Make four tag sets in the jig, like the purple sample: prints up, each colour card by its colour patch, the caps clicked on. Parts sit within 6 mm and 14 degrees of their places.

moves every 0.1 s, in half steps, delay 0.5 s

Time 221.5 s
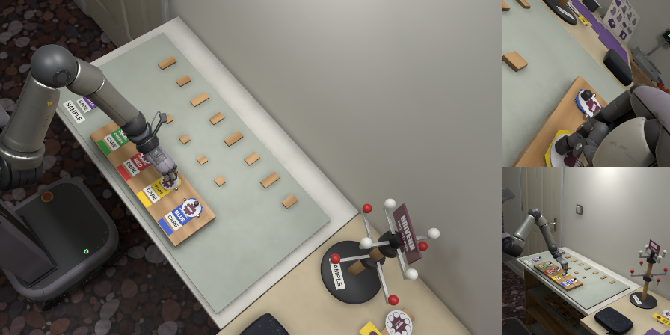C565 R482815386522597488560477424000t518537567i515539604m505537562r491534556e423713402

R432490585i500501501
R432496585i500502501e484498505
R443498572
R454498556
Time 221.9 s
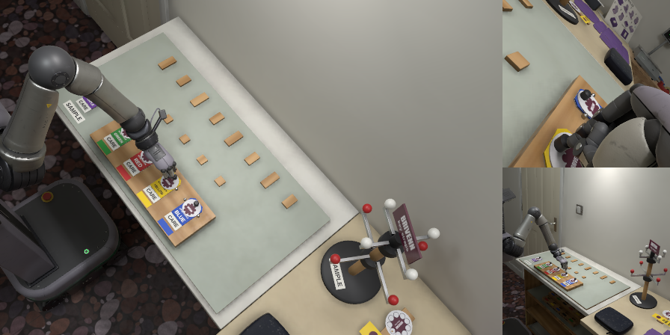C565 R480812388520597488561478424000t518537567i515538603m505537562r491534556e422710400

R472498535
R484500519
hold
hold
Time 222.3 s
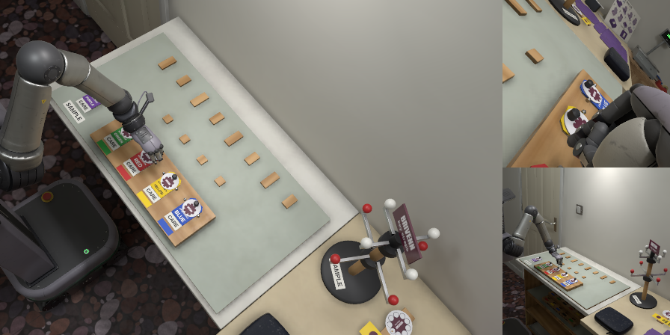C565 R470811401520597488561478424000t518537567i515539604m505537562r491534556e416709401

hold
hold
hold
R500500500
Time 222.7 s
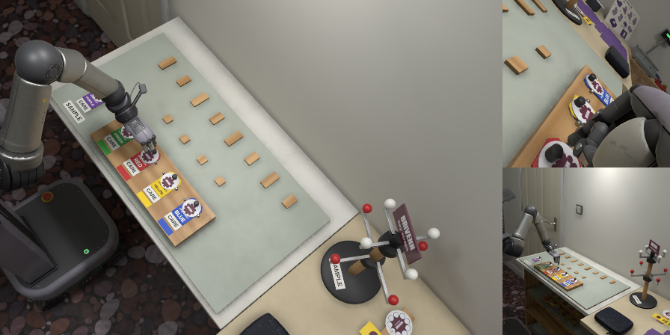C565 R466810406520597488561478424000t518537567i515540605m505537562r491534556e416709402

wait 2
R498512501
R497522502e520512507
R497526502e526514505
R497522502e528512500
R498518501
R498518501
R498520501
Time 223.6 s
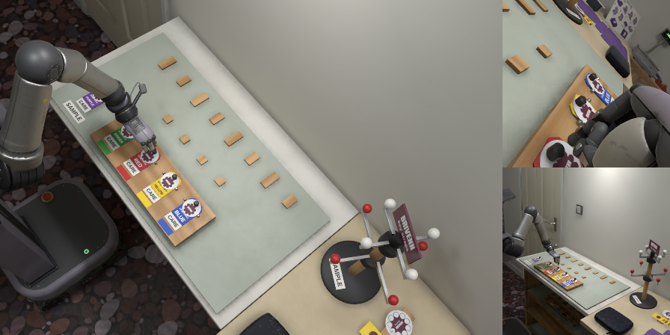C565 R466811406520597488561478424000t518537567i515540605m505537562r491534556e416709402

R498526501
R498530501
R498532501
R498534501i499499500
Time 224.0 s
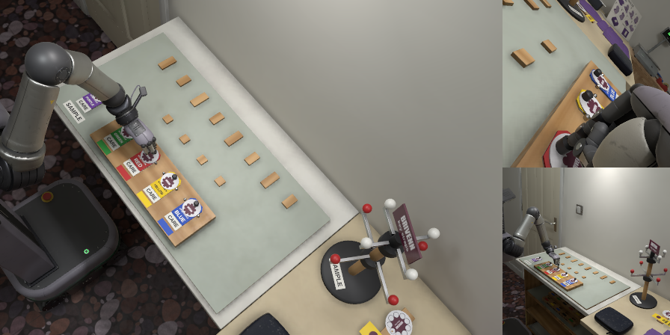C565 R466814407520597488561478424000t518537567i515540605m505537562r491534556e420711403

R500536500
Ri499499500
Ri499500500
hold
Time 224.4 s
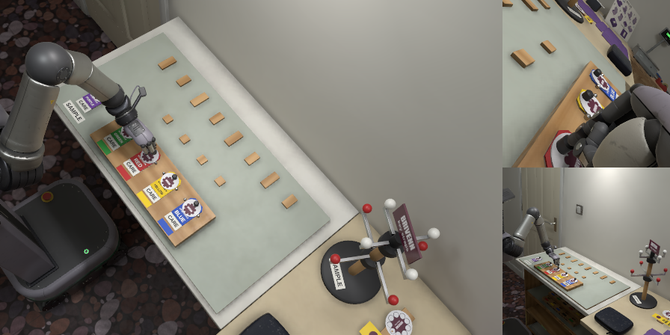C565 R466815407522597488560477424000t518537567i515541605m505537562r491534556e420712404

R499534498i500499500
R499524498i500498499
R499514498
R499502498i500498499
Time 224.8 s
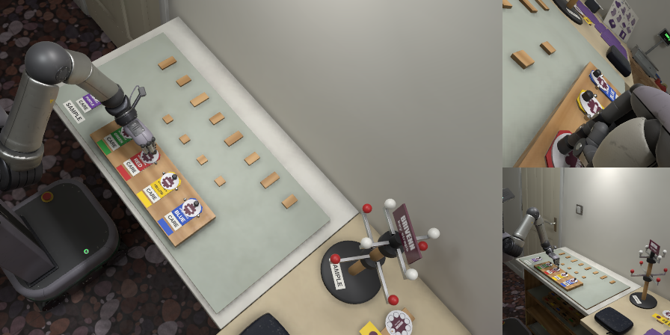C565 R466815407523597488560476424000t518537567i514541605m505537562r491534556e420712404

R497492502
R488482512i500499499
R477472528
R458472551
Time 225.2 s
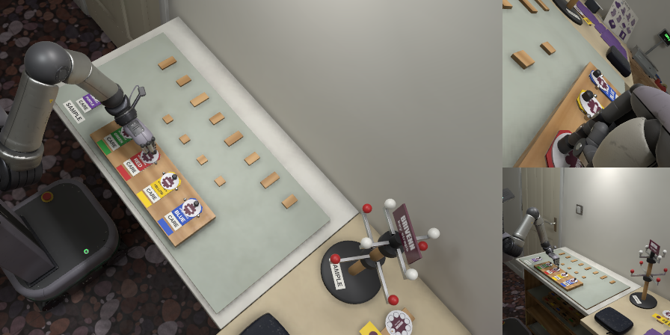C565 R465815407523597488560476424000t518537567i514541605m505537562r491534556e420712404

R441480573
R431492583e491510524
R432496585e498516527
R442500570e503518524
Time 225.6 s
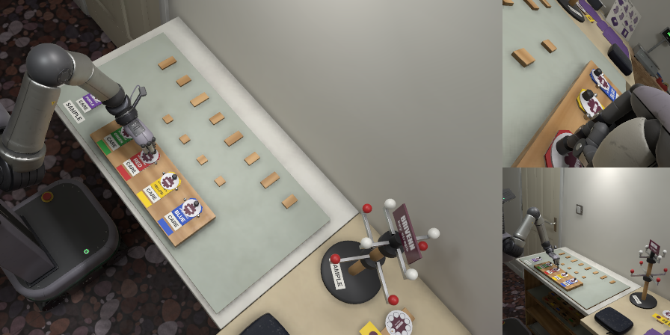C565 R465814407520597488561478424000t518537568i515538604m505537562r491534556e420711402

R456500555e507516519
R471500534e509512511
hold
hold
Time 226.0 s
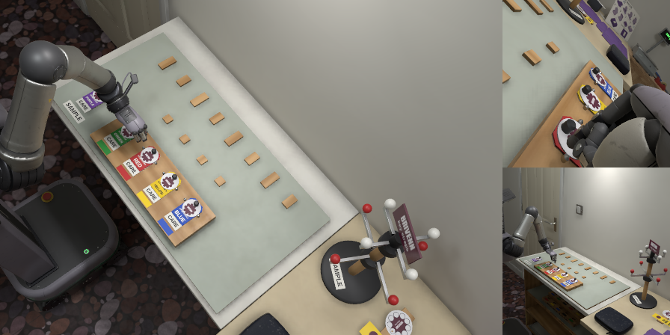C565 R458811416521597488561478424000t518536568i515537603m505537562r491534556e417710403

R497500502
hold
hold
R497510499
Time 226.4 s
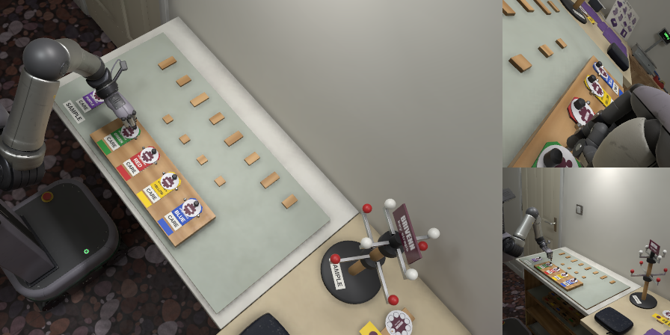C565 R450811426520597488561478424000t518536568i515537603m505537562r491534556e418713407

R496520498
R498524497
R499520498
R500518500
R500518500e516514507
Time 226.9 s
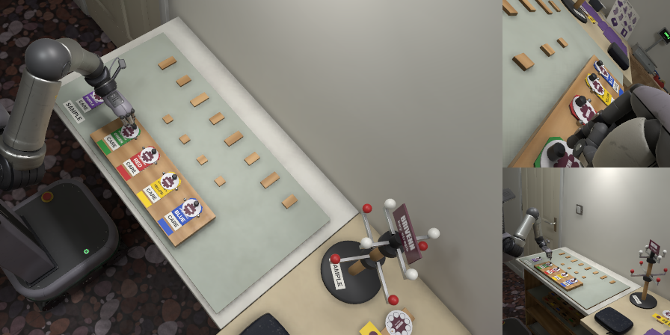C565 R449811427520597488561478424000t518536568i515537603m505537562r491534556e418713407

R498520501e522518505
R498524501e525520503
R498528501e520520507
R500530500i500502501
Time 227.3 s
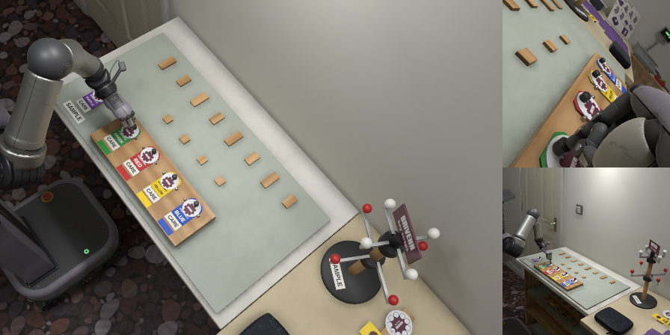C565 R449814427520597488561478424000t518536568i515537603m505537562r491534556e419715408

R500532500i500503501
hold
Ri499503501
Ri499504501
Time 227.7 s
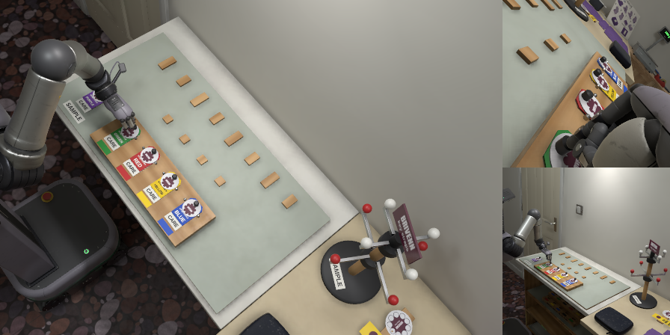C565 R449815427521597488561477424000t518536568i515537603m505537562r491534556e421716409

R501534502
R500532500i499505502
R500522500
R500512500
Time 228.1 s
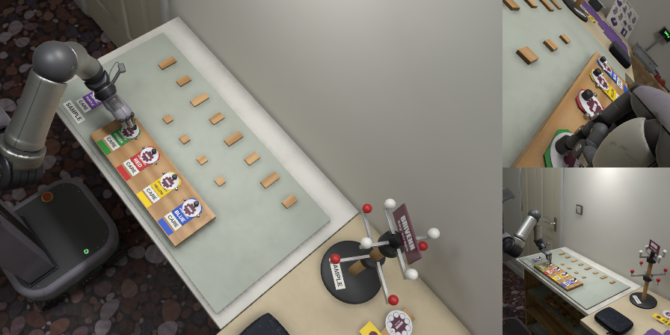C565 R449815427522597488560477424000t518536568i515537603m505537562r491534556e422717409

R502502499i499507502
R502490499i498507502
R496468505501500506500
R489446516504500507500
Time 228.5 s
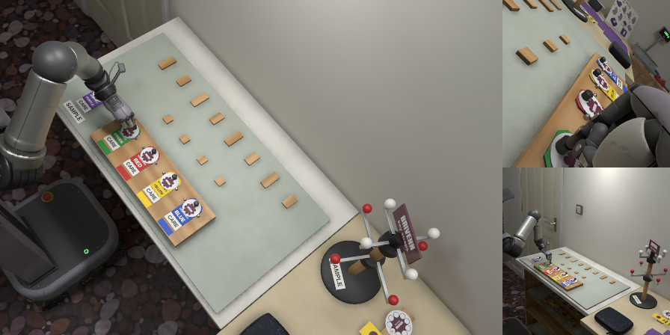C565 R449815427522597488560477424000t518536568i515537604m505537562r491534556e422717409

R468438545507500512500i500499500
R451444574509500515500i501496499
R437464596510500517500i501495499
R430480609511500519500e487520536
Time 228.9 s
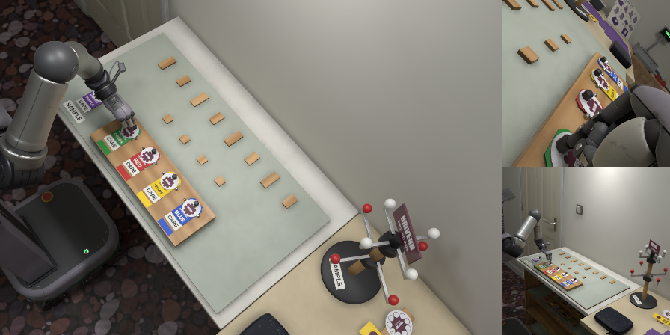C565 R449815427521597488561478424000t518537567i514540605m505537562r491534556e422716408

R428492609511500519500e484528547
R431498602511500519500e494536545
R440498587509500515500e508540537
R454500567507500512500e513536530
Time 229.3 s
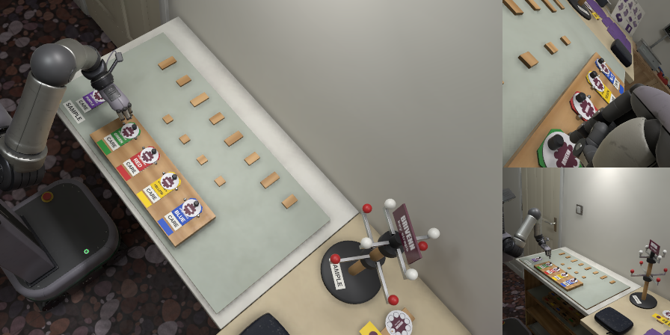C565 R445807432516598491562483423000t518537567i514544606m505537562r491534556e422713404

R472500543505500509500e509524518
hold
hold
hold
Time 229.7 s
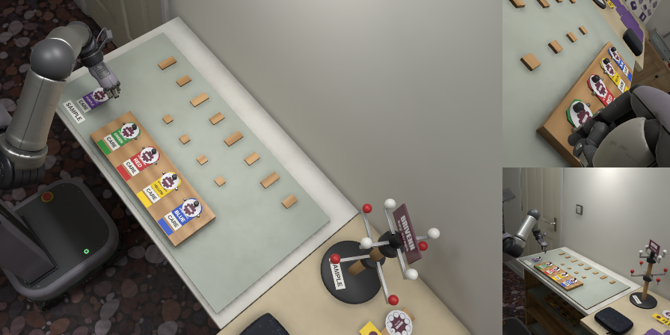C565 R435804449506600497563494422000t518537567i515541605m505537562r491534556e420717410

hold
hold
Rt499500507i499507502m500500504r500500501
Rt498493525i499523504m499504519r500499511
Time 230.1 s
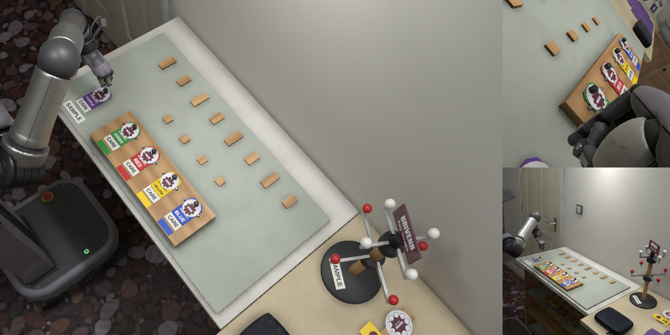C565 R429804458500600500563500422000t518537567i515540605m505537562r491534556e421721413

Rt496473536i501535503m498524537r499508532
Rt496457529i502540498m498544537r498538545
Rt497460514m499545524r498552536
Rt498473501i503518496m500533508r499547516
Rm500517501r500527501
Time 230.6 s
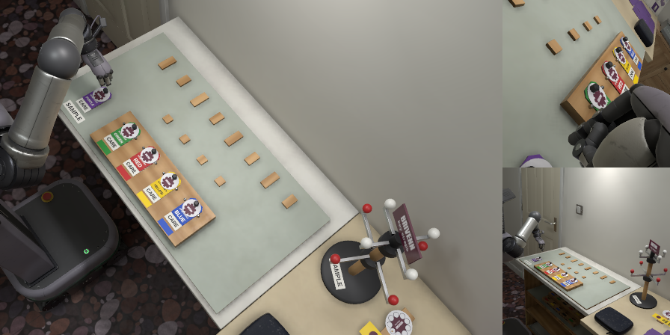C565 R429804458500600500563500422000t518537571i514544606m505536565r491534556e421721413

Rt500495499r500512498
Rr500505499
R496494498
R487470489
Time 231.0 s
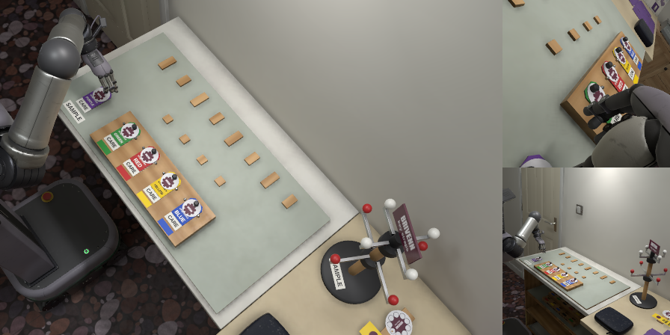C565 R429804458500600500563500422072t513497605i516585606m503578605r489572604e421721413

R473440479
R460410468
R454394462
R455398464
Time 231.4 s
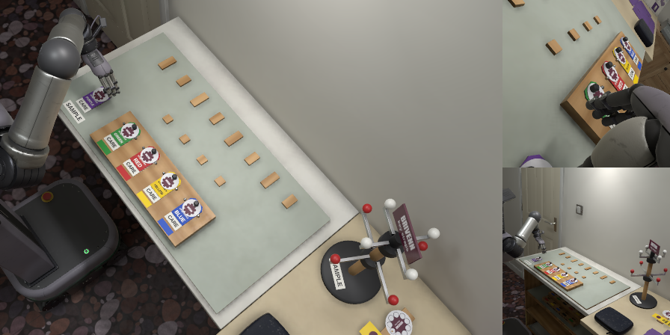C565 R429804458500600500563500422081t513489603i518589604m503589606r489590602e421721413

R463414469
R474444480
R486470488
hold
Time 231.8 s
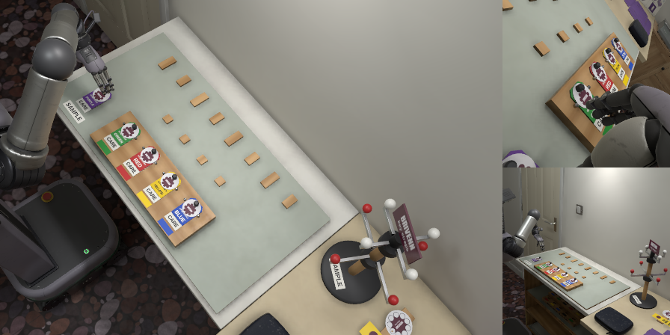C565 R425795455500600500563500422081t513489603i518589604m503589606r489590602e420717410

hold
hold
hold
hold
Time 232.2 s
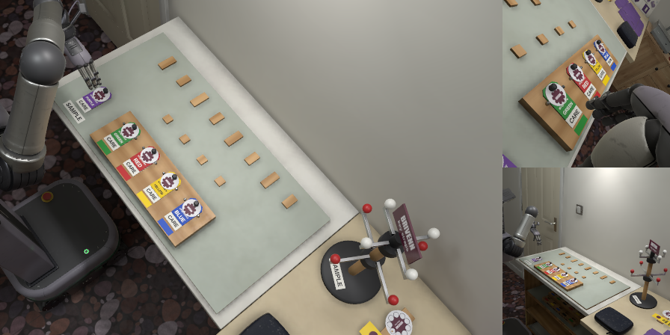C565 R419782450500600501563500422081t513489603i518589604m503589606r489590602e417710402

hold
hold
hold
R498500501
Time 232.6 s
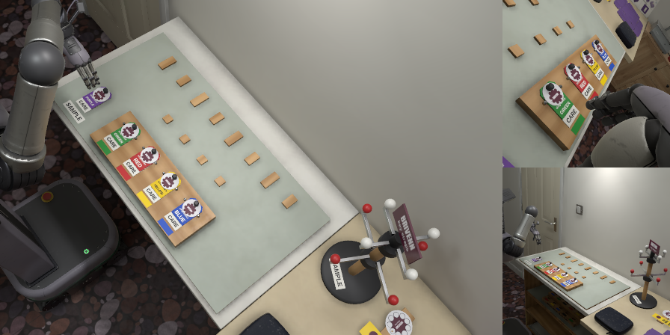C565 R419782450500600500563500422081t513489603i518589604m503589606r489590602e417709401

hold
hold
hold
hold
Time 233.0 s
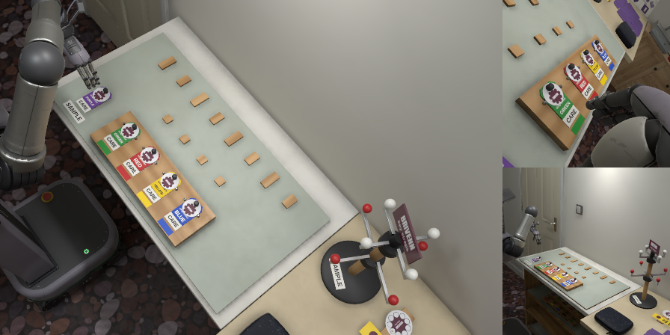C565 R419782450500600500563500422081t513489603i518589604m503589606r489590602e417709401

hold
hold
hold
hold
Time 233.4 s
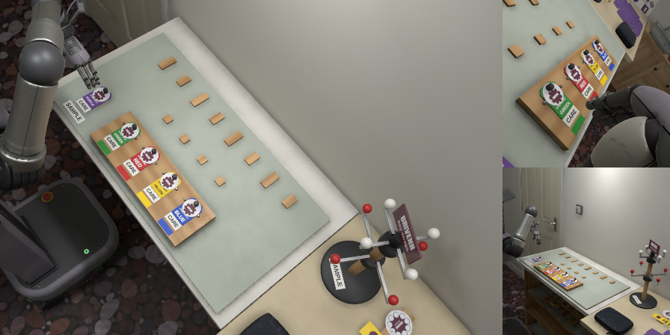C565 R419782450500600500563500422081t513489603i518589604m503589606r489590602e417709401

done
